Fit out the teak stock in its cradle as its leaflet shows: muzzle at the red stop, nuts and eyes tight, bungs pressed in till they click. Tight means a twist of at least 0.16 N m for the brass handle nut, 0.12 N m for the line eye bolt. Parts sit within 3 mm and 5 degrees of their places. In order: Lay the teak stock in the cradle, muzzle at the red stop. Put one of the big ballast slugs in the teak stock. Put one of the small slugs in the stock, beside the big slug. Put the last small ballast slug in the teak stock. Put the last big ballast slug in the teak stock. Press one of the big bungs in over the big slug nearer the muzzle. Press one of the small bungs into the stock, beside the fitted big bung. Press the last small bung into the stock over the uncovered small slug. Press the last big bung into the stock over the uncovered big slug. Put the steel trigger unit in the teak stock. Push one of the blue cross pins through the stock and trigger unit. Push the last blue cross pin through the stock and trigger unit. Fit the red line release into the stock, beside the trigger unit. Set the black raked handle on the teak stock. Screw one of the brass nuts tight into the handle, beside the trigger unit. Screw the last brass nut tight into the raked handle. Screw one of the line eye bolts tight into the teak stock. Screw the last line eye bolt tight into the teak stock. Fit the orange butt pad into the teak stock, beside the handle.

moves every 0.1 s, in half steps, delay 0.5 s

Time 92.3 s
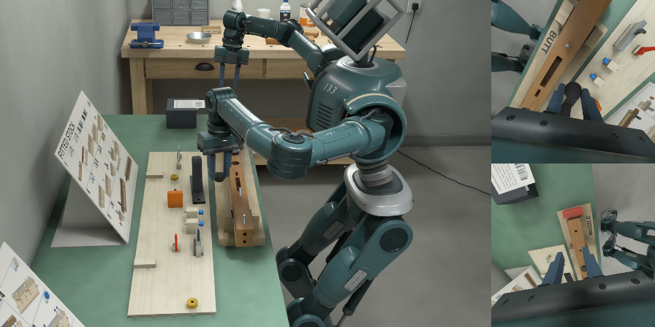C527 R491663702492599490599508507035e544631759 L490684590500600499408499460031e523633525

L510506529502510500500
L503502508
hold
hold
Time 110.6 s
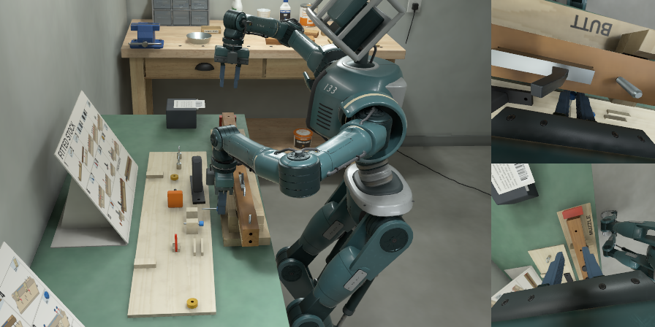C527 R491663702492599490599508507035e544631759 L490706577497600500508500400012e533642515

L554422529500500498500
L571450536500500496500
L583486543500500496500
L588520547500500496500
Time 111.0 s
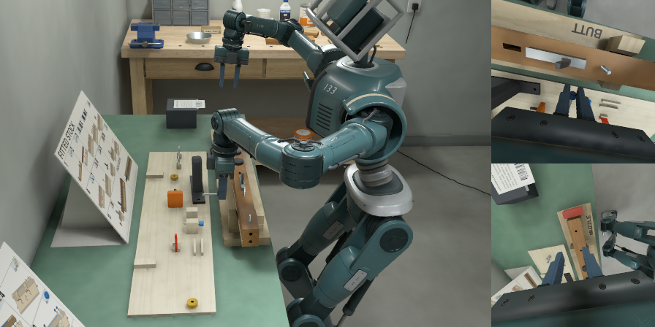C527 R491663702493599490599508507035e544631759 L492690577497600500508500400012e534633514

L581552543e483506513
L567574536500500496500
L546580524
L523574514
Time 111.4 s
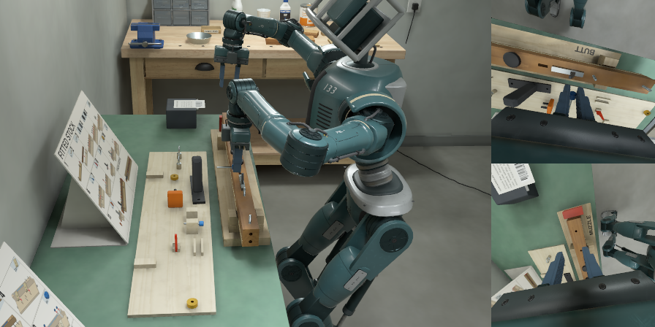C527 R491663702492599490599508507035e544631759 L504676584497600500508500400012e534628515

L502544504
L490514499
L490502499
hold
